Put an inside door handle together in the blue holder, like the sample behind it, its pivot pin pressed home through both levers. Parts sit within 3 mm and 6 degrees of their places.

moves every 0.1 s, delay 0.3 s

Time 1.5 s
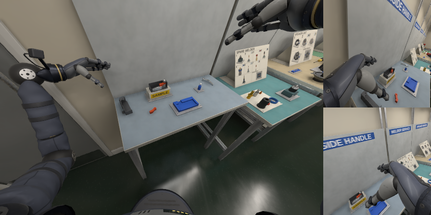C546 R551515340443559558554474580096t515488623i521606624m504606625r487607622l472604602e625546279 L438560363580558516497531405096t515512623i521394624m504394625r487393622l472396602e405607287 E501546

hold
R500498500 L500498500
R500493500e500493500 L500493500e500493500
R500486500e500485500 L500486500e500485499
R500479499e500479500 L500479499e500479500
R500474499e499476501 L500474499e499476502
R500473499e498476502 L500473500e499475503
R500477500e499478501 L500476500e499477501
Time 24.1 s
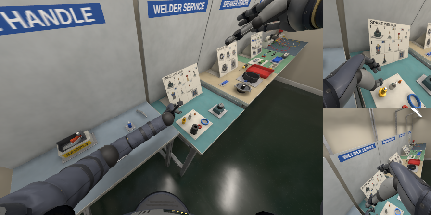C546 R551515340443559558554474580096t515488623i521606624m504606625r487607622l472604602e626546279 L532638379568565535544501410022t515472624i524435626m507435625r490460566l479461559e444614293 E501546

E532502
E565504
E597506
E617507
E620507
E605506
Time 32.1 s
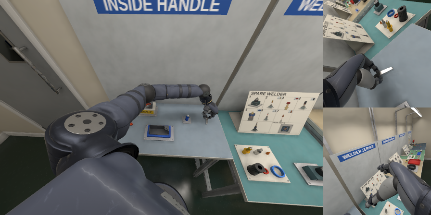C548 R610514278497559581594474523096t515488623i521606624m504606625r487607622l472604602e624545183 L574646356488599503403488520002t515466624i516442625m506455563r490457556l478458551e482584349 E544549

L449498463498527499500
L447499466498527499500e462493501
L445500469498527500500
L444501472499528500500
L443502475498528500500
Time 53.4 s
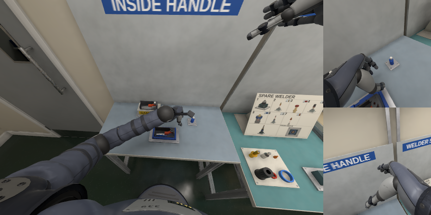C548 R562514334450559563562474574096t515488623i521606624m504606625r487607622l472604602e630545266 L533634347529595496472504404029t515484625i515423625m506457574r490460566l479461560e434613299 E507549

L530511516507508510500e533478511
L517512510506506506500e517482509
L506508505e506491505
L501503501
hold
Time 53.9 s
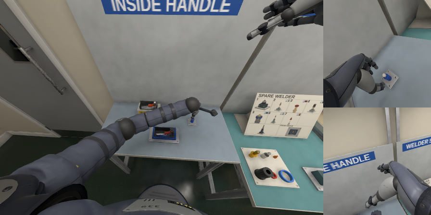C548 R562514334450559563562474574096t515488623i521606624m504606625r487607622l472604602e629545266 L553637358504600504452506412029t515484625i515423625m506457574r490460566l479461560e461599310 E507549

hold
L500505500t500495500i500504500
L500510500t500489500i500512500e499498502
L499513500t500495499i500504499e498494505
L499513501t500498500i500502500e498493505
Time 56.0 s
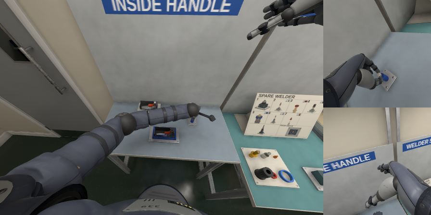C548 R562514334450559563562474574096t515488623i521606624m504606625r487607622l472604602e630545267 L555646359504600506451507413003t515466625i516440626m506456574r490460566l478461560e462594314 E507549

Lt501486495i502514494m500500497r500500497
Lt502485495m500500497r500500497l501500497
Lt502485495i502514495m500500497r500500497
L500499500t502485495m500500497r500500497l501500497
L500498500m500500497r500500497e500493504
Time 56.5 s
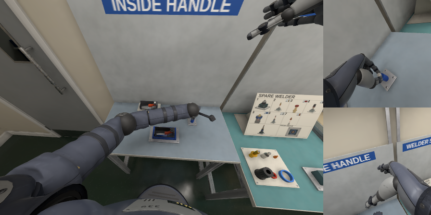C548 R562514334450559563562474574096t515488623i521606624m504606625r487607622l472604602e630545267 L555646359504600506451507413000t515465624i516443625m506456572r490460564l479461558e462594314 E507549

L500492500m500500497r500500497l500500498e499487508
L500486500m500500497r500500497l500500498e498487508
L500480500e498489507
L499476500m500500497r499499498l500499498
L500478499
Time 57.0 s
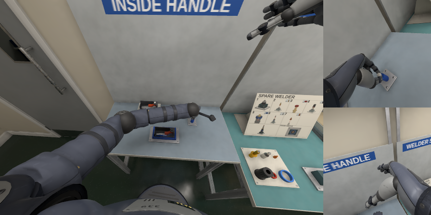C548 R562514334450559563562474574096t515488623i521606624m504606625r487607622l472604602e630545266 L555645359504600506451507413000t515465624i516443625m506455568r491460560l479461554e462591315 E507549

L500483500
L500491500m500500498r500499499l500499499
hold
hold
L490493494r500498499l500499500
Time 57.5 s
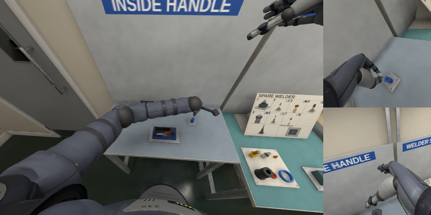C548 R562514334450559563562474574096t515488623i521606624m504606625r487607622l472604602e630545267 L555634359504600506451507413000t515465624i516443625m506455564r490459557l479460552e461587318 E507549

L479487486
L465486478
L456489471e454502502
L451492467499500500500e449502499
L450494466
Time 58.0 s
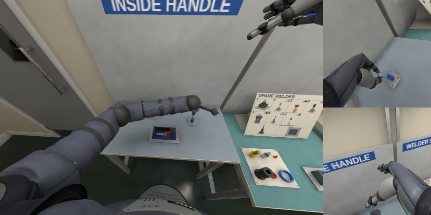C548 R562514334449559563562474574096t515488623i521606624m504606625r487607622l472604602e629545266 L550631357504600506451507413000t515465624i516443625m506455563r490457556l478458551e456586319 E507549

L453498468
L458502472
L469507478
L480509486
L490507493
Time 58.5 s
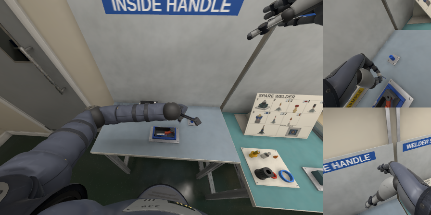C548 R562514334449559563562474574096t515488623i521606624m504606625r487607622l472604602e630545266 L526626341505600506451508413000t515464624i516443625m506455563r490457556l478458551e431588318 E507549

Lt503485495i502513495
hold
hold
L500502501499501500500
L500504502
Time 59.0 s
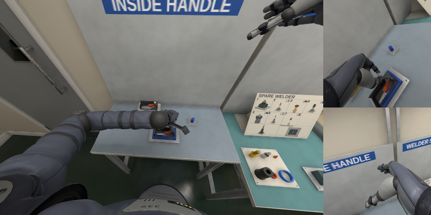C548 R562514334450559563562474574096t515488623i521606624m504606625r487607622l472604602e630545267 L516629334504600506451507413000t515464624i516443625m506455563r490457556l478458551e421590314 E507549

L499506501499500499500
L500507500
L500508500e499500499
L500508499
L500508500
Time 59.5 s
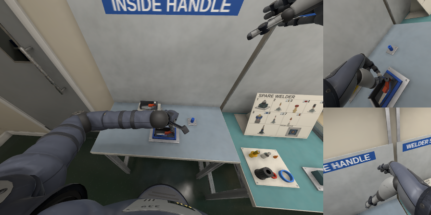C548 R562514334450559563562474574096t515488623i521606624m504606625r487607622l472604602e630545267 L516631335504600504450506413000t516464624i516443625m506455563r490457556l478458551e420591314 E507549

L500509500
L500507500
L500506500
hold
hold
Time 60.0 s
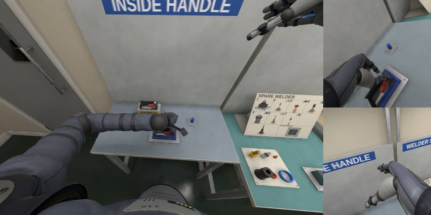C548 R562514334450559563562474574096t515488623i521606624m504606625r487607622l472604602e630545266 L516636335505600504451506413000t516464624i516443625m506455563r490457556l478458551e420592313 E507549

hold
Lt502489497i502510497
Lt501496499i501504499
Lt500501500i500499500
Lt500502500i500498500
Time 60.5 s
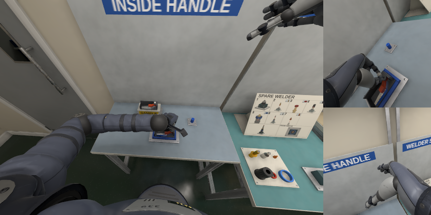C548 R562514334450559563562474574096t515488623i521606624m504606625r487607622l472604602e630545267 L516637335505600504451506413000t516464624i516443625m506455563r490457556l478458551e420593312 E507549

Lt500503500i499497500
Lt500504500i499496500
Lt500508500i499492500m500501505r500502504l501502502
Lm500501504r500501503l500501503
Lm500501508r500502506l500502506
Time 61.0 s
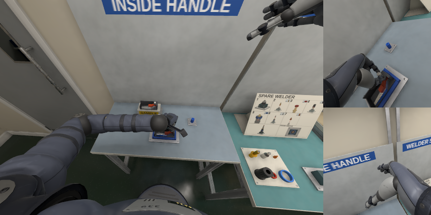C548 R562514334450559563562474574096t515488623i521606624m504606625r487607622l472604602e630545266 L516637335505600504451506413004t516467624i516440626m506455563r490457556l478458551e420593312 E507549

Lm500500505r500500504
Lt499500500m500499504r500500504l500500503
Lm500500502r500500502l501500502
Lm500500502r500500502
L500499499m500500502r500500502
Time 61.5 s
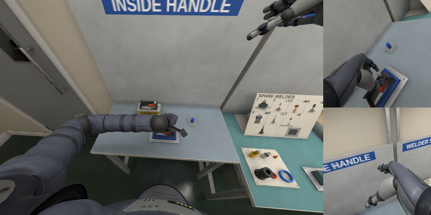C548 R562514334450559563562474574096t515488623i521606624m504606625r487607622l472604602e630545266 L516637335505600504451506413015t516474624i515432626m506457571r490459562l478461557e420593312 E507549

L500497500m500500502l500500501
L500493500r500501501
L499490499501500500500
L497492495503500500500
L495496491504500499500
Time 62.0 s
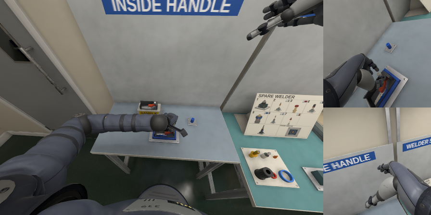C548 R562514334450559563562474574096t515488623i521606624m504606625r487607622l472604602e630545266 L516636335505600504451506413015t515474624i515432626m506457574r490459565l479461559e420593312 E507549

L494500487505500498500
L494501487506500498500
L496501492
L498501497
L500501500500500500500i500501499
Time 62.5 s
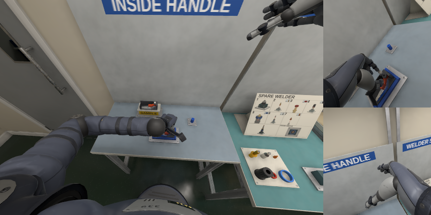C548 R562514334450559563562474574096t515488623i521606624m504606625r487607622l472604602e630545266 L514634331507599511451513414015t515474624i515432626m506457574r490460566l478461559e418593311 E507549

hold
hold
L499500499
L499501499
L499505499i500502500
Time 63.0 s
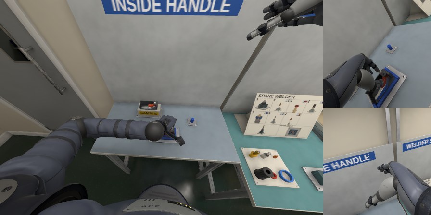C548 R562514334450559563562474574096t515488623i521606624m504606625r487607622l472604602e630545266 L514634330508599513451515414015t515474624i515432625m506457574r490460566l478461559e417595310 E507549

L500509499
L499512499e500502499
L499512499
L499509500i500504500
L499508499
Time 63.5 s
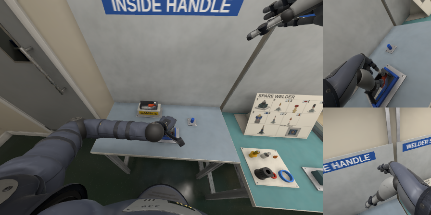C548 R562514334450559563562474574096t515488623i521606624m504606625r487607622l472604602e630545267 L514635330508599514451516414016t515474624i515430625m506457574r490460566l478461559e416595309 E507549

Li501504500
Li501505500
L499508499
L499512499i501505499
L499517499
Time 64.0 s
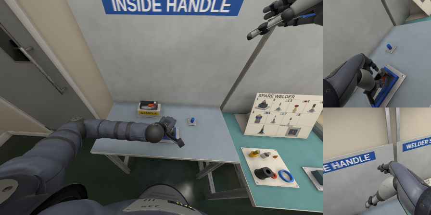C548 R562514334450559563562474574096t515488623i521606624m504606625r487607622l472604602e630545267 L514636330509599515451517415015t515474624i515431626m506457574r490460566l478461559e416595309 E507549

L499519499i501505499
L499518498
L499513498
hold
hold
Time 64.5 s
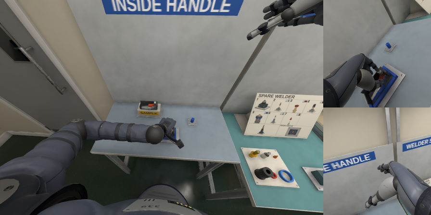C548 R562514334450559563562474574096t515488623i521606624m504606625r487607622l472604602e630545267 L514640330509599515451517415015t515474624i515431625m506457574r490460566l478461559e416597308 E507549

L499499498i501506500
L498490498499500501500
L494480499501500499500e494490504
L487472500505500497500i500502499e485487501
L473467500510500495500i499497500e468485492
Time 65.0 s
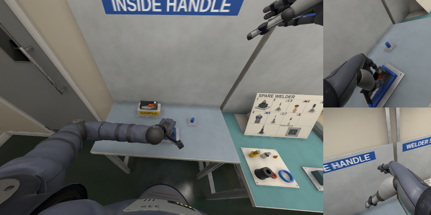C548 R562514334450559563562474574096t515488623i521606624m504606625r487607622l472604602e630545267 L514640329508599514451516414015t515474624i515433626m506457574r490460566l478461559e416597308 E507549

L461466502514500492500i499496500
L456473508516500490500i499496500
L459483511516500491500i500498500
L472487502511500494500
L486489491505500497500
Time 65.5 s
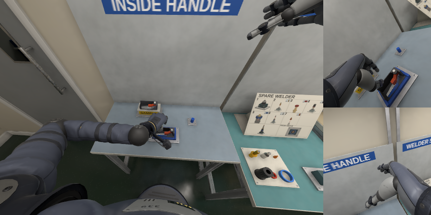C548 R562514334449559563562474574096t515488623i521606624m504606625r487607622l472604602e630545267 L501624331517594530453535419014t515474624i515434625m506457574r490460566l478461559e403591305 E507549

L496493492
hold
L500500500
hold
hold
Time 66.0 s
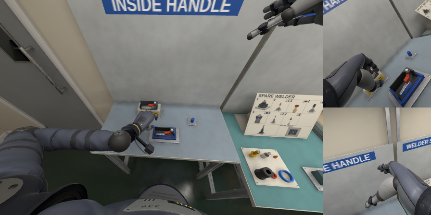C548 R562514334450559563562474574096t515488623i521606624m504606625r487607622l472604602e630545267 L491618331524587542457548424014t515474624i515433625m506457574r490460566l478461559e387586293 E507549

hold
hold
hold
hold
hold
hold
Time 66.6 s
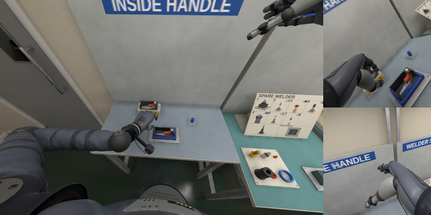C548 R562514334450559563562474574096t515488623i521606624m504606625r487607622l472604602e630545267 L491618331524588542457548424014t515474624i515433625m506457574r490460566l478461559e387586293 E507549

hold
hold
hold
hold
hold
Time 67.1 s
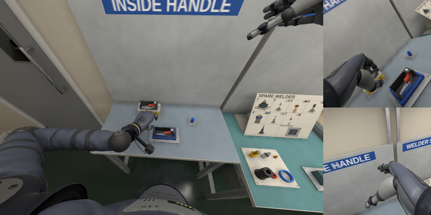C548 R562514334450559563562474574096t515488623i521606624m504606625r487607622l472604602e630545267 L491618331524588542457548424014t515474624i515433625m506457574r490460566l478461559e387586293 E507549

hold
hold
hold
hold
hold
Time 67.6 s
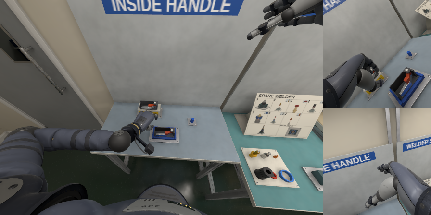C548 R562514334450559563562474574096t515488623i521606624m504606625r487607622l472604602e630545267 L491618331524588542457548424014t515474624i515433625m506457574r490460566l478461559e387586293 E507549

done
